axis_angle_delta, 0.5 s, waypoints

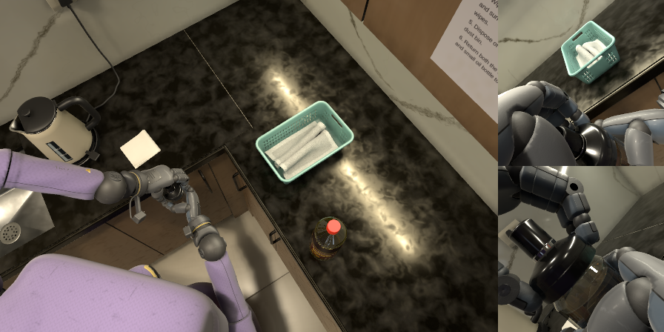R 451 42 115, 11 99 -6, 99 -11 -1, 17, tips 17 18 105, 26 51 105, 7 51 105. L 448 11 169, 1 -1 -100, -80 59 -1, 46, tips 18 -8 106, 26 -69 107, 7 -70 107. Camera 203 -340 1108, 35 17 -92, 24 -97 -8

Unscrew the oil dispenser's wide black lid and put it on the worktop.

right position: 0.0 -0.1 -0.1; rotation: 0.39 -0.79 -0.47 0.6; gripper: 0.2; thumb: 0.0 1.9 -0.4; index: 0.0 -1.6 -0.7; middle: 0.0 -0.6 -0.1
left position: 0.1 -0.1 0.1; rotation: 0.00 -0.01 1.00 36.7; gripper: 3.1; thumb: 0.1 -3.8 -1.0; index: 0.0 2.6 -0.9; middle: 0.0 1.5 -0.3
